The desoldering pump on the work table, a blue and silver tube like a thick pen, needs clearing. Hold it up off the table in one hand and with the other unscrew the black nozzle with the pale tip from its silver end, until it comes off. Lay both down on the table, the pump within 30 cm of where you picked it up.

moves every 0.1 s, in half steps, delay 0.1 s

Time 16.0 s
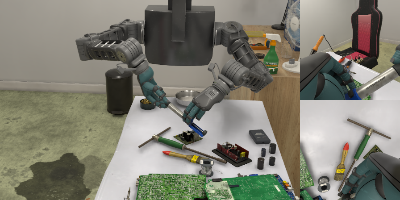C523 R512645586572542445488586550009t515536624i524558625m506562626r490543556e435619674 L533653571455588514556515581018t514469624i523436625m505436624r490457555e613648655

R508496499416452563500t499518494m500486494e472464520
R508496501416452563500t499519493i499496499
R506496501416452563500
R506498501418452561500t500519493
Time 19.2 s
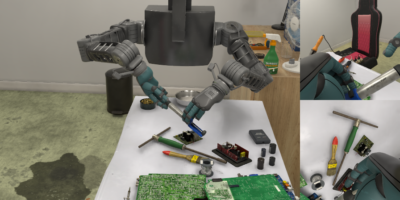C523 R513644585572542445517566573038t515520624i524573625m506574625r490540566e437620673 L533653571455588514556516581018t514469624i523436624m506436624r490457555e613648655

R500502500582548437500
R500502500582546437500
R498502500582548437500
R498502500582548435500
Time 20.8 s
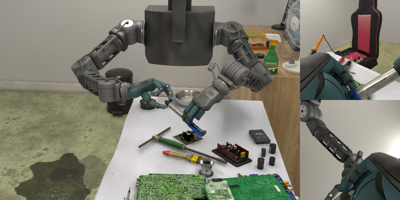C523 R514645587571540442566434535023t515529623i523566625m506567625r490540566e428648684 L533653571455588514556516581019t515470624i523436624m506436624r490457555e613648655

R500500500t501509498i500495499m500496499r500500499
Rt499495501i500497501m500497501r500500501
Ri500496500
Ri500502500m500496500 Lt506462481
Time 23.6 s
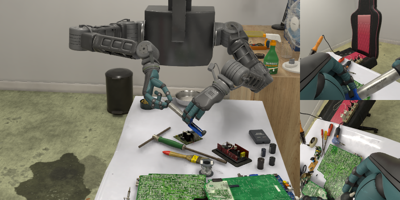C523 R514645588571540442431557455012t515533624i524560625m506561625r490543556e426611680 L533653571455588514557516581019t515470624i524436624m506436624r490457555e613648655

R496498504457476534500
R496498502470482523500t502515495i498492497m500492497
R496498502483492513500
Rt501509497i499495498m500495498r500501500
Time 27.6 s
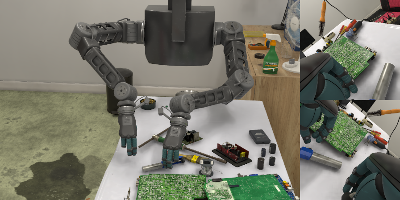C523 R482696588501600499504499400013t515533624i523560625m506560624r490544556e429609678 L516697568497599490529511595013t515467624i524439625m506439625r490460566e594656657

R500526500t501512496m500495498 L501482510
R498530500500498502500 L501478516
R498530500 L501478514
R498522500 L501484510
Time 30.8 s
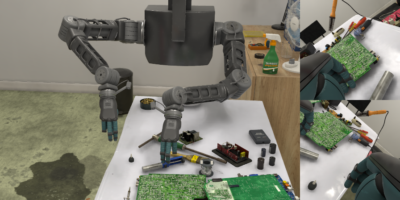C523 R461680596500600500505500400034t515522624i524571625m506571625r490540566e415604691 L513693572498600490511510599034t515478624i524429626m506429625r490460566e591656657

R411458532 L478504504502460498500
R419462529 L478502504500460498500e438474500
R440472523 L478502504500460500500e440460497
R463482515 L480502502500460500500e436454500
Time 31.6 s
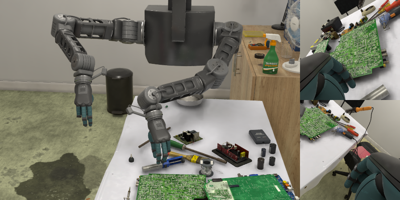C523 R440671604500600500505500400034t515522625i524571625m506571625r490540566e402605710 L506694574503600493463508593034t515478624i524429626m506429625r490460566e567644658

L500500500500500500500e498498500
L500500500
hold
hold
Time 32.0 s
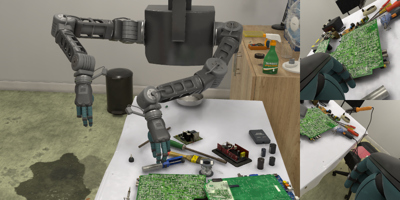C523 R440671604500600500505500400034t515522625i524571625m506571625r490540566e402605709 L506694574503600493462508592034t515478624i524429626m506429625r490460566e566643659

hold
L500510500t501497500i500502500
L500518500t501491498i500505499m500503499r500500498
L500528502t501496500i500502500m500501500r500500499e496498498
L500530502t501491498i499504499m500505499r500500498e496496498
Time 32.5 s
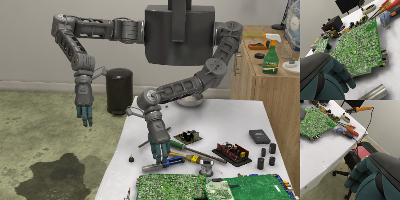C523 R440671603500600500505500400034t515522625i524571625m506571625r490540566e402605709 L506696574503600493463508592029t515475624i524431625m506429625r490460566e566644659

L502528498t499504501i500499500m500500501r500500501e494496499
L500524500e494500501
Lt499506501
L500504500
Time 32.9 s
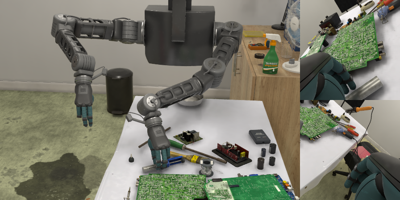C523 R440671603500600500505500400034t515522625i524571625m506571625r490540566e402605709 L506701574503600493463508592026t515473624i523432625m506431625r490460565e565644659

hold
Lt500495500i500503500m500505500
hold
Lt500495500i500504500m500505500
Lt500496500i500504500m500505500
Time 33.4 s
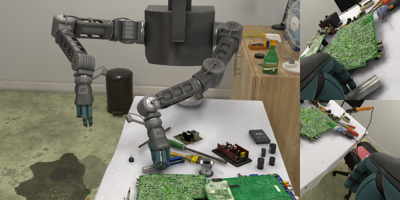C523 R440671604500600500505500400034t515522625i524571625m506571625r490540566e402605709 L506702574503600493463508592023t515472624i524433625m506434625r490460566e565644659

Lt500497500m500504500
Lt500497500i500504500
Lt501493498i500502499m500504498
Lt502478492i499509497m500511495r500500498
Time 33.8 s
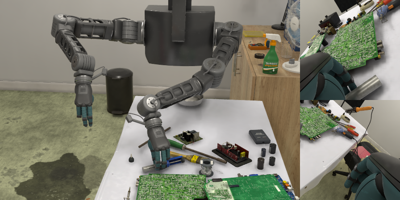C523 R440671603500600500505500400034t515522625i524571625m506571625r490540566e402605709 L506702574503600493463508592017t515469624i524437625m506438626r490460566e565644659

Lt504467484i498515494m499516491r500500497
Lt503470487i498514495m499515493
Li497515495m499516493r500500497
Lt503473488r500500497
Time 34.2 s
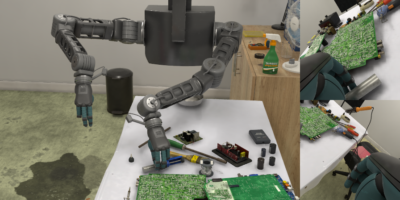C523 R440671604500600500505500400034t515522625i524571625m506571625r490540566e402605709 L506702574503600493463508592013t516466624i524438625m506439625r490460563e565644659

Lt502474489i498513495m499515493
Lt502477491i499511496m498513494r500500497
Lt502480493i499510497m498511495
Lt501482494i498508498m499510496r500499497
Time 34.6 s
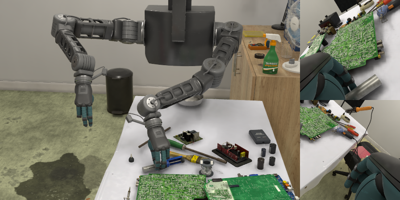C523 R440671604500600500505500400034t515522625i524571625m506571625r490540566e402605709 L506702574503600493463508592013t515467624i524438625m506439625r490460559e565644659

Lt501483494
L500494500t501485495i499507498m500508497r500499498
L500484500t501486496r500499499
L502472498500504500500r500499499e517482487
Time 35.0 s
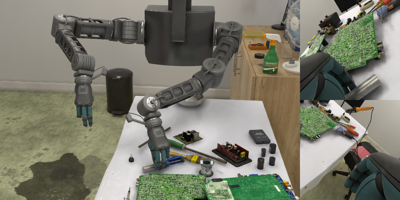C523 R440671604500600500505500400034t515522625i524571625m506571625r490540566e402605709 L506701574503600493463508592014t515467624i523438625m506439626r490458557e565644659

L504464496500512500500t501485495r500499499e536476479
L510468495500522500500t501485495i499506498e552488477
L515484493500532500500e560500477
L515500493500536500500
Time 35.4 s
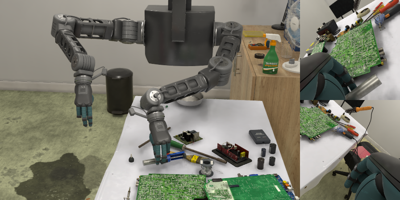C523 R440671603500600500505500400034t515522625i524571625m506571625r490540566e402605709 L507695573502600492473508596014t515468624i524438625m506439626r490457556e572640655

L515510493500536500500
L510518495502530500500
L506526497502518500500
L502528498500508500500
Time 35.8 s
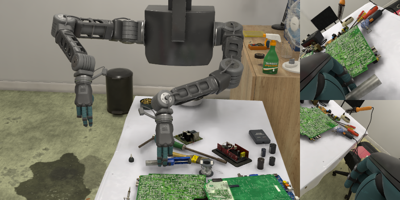C523 R440671603500600500505500400034t515522625i524571625m506571625r490540566e402605709 L510697572501600492495508600014t515468624i524438625m506439626r490457556e583642653

L500526500
L500518500
hold
hold
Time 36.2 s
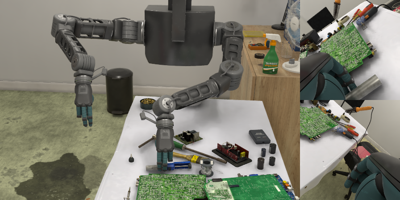C523 R440671604500600500505500400034t515522625i524571625m506571625r490540566e402605709 L510702572500600492497508600014t515467624i524438625m506439625r490457556e583645654

hold
L500502500t500492498i499504499m500504498
Lt500501500i500501500m500501500
Lt500502500i500498500m500498500
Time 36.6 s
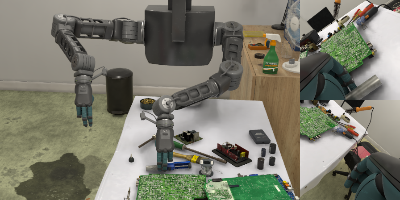C523 R440671604500600500505500400034t515522625i524571625m506571625r490540566e402605709 L509702572500600492497508600015t515468624i523438625m506439625r490457556e583645654

Lt500504500i500496500m500496500
Lt500503500i500495500m500495500
Lt500503500i500497500
Lt500503500i500499500
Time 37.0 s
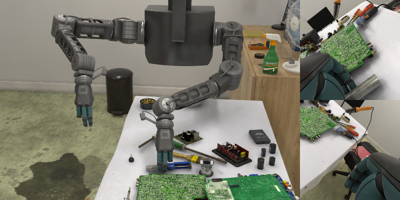C523 R440671603500600500505500400034t515522625i524571625m506571625r490540566e402605709 L510702572500600492497508600022t515471624i524433625m506434626r490457556e583645654

Lt500503500i500501500
Lt500509500i500495500m500494500r500501504
Lt500510500r500501505
Lt500510500i500495500r500501505
Lt500507500r500501506
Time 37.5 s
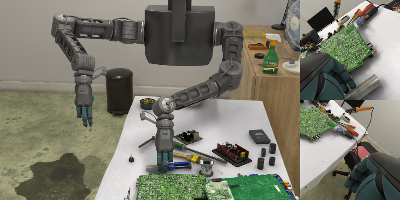C523 R440671603500600500505500400034t515522625i524571625m506571625r490540566e402605709 L510702572500600492497508600033t515477624i524430625m506429626r490458559e583645654

L500496502r500501505
L500486502t500503501r500501504
L500466500t500499501
L500446498t500496500
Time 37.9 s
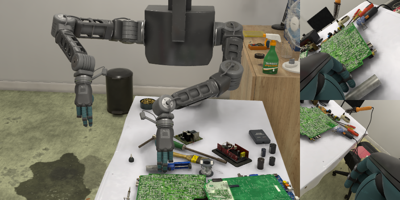C523 R440671604500600500505500400034t515522625i524571625m506571625r490540566e402605709 L510701572500600492497508600042t515484624i524428625m506427626r490460565e583644654

L508428501t500495500
L521418508e539464485
L537416517
L552422525
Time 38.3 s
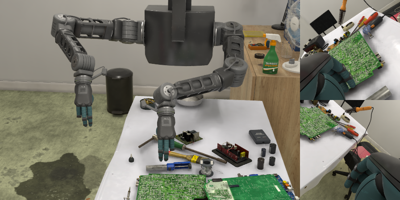C523 R440671604500600500505500400034t515522625i524571625m506571625r490540566e402605709 L511687573500600492497508600037t515480624i524428625m506427626r490460566e588639651

L556432529
L552440527
L540454520502500500500
L527468512
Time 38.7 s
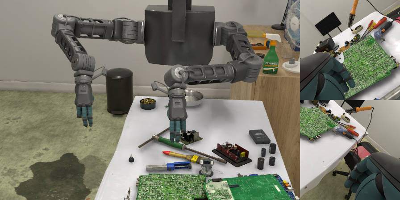C523 R441671604500600500505500400034t515522625i524571625m506571625r490540566e402605709 L522673578500600491497509600037t515479624i524428625m506427626r490460566e602635650

L513482507
L506494505
hold
hold
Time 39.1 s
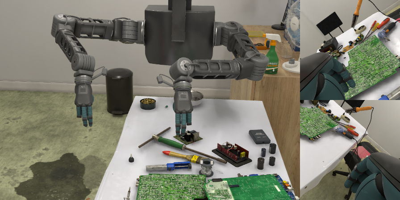C523 R440671604500600500505500400034t515522625i524571625m506571625r490540566e402605709 L526668580500600492497508600037t515479624i524428625m506427626r490460566e606633650

hold
hold
hold
hold
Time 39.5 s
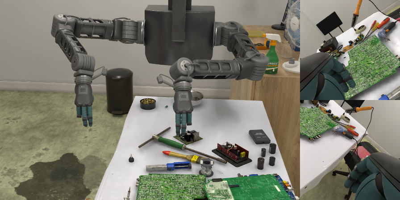C523 R440671604500600500505500400034t515522625i524571625m506571625r490540566e402605709 L526668580500600492497508600037t515479624i524428625m506427626r490460566e606633650

hold
hold
hold
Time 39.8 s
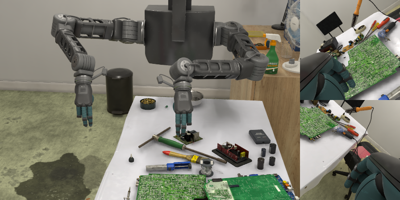C523 R440671604500600500505500400034t515522625i524571625m506571625r490540566e402605709 L526669580500600492497508600037t515479624i524428625m506427626r490460566e606633650

hold
hold
hold
hold
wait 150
done
